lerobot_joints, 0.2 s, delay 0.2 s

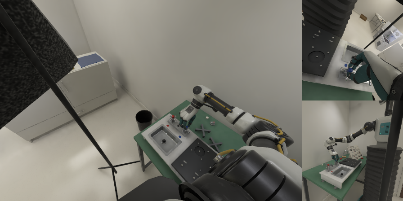R joints -1 62 92 99 -93 -83, 308 -442 950, -12 0 -99, 5 100 -1, 15, tips 16 32 125, 25 62 126, 6 62 125, -10 43 56, -22 41 51. Torso joints 462. Base. Head -30 44. Camera 61 -48 1568, 62 -36 -70, -50 -87 0
{"j1.pos": -1.2, "j2.pos": 62.2, "j3.pos": 91.6, "j4.pos": 99.0, "j5.pos": -92.6, "j6.pos": -82.7, "grip.pos": 16, "thumb_x.pos": 16.2, "thumb_y.pos": 31.6, "thumb_z.pos": 124.7, "index_x.pos": 24.7, "index_y.pos": 62.1, "index_z.pos": 125.6, "middle_x.pos": 6.0, "middle_y.pos": 61.7, "middle_z.pos": 124.9, "ring_x.pos": -10.5, "ring_y.pos": 43.1, "ring_z.pos": 55.8, "little_x.pos": -21.8, "little_y.pos": 41.5, "little_z.pos": 51.1, "t1.pos": 462.1, "forward.pos": 0.0, "left.pos": 0.0, "turn_left.pos": 0.0, "pan.pos": -30.1, "tilt.pos": 44.0}

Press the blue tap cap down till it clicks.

{"j1.pos": -11.7, "j2.pos": 72.8, "j3.pos": 101.9, "j4.pos": 107.5, "j5.pos": -75.4, "j6.pos": -82.9, "grip.pos": 35, "thumb_x.pos": 15.1, "thumb_y.pos": 22.7, "thumb_z.pos": 124.3, "index_x.pos": 23.5, "index_y.pos": 70.6, "index_z.pos": 125.5, "middle_x.pos": 6.0, "middle_y.pos": 71.3, "middle_z.pos": 125.0, "ring_x.pos": -10.0, "ring_y.pos": 41.3, "ring_z.pos": 62.3, "little_x.pos": -21.0, "little_y.pos": 39.6, "little_z.pos": 57.8, "t1.pos": 462.2, "forward.pos": 0.0, "left.pos": 0.0, "turn_left.pos": 0.0, "pan.pos": -29.9, "tilt.pos": 44.0}
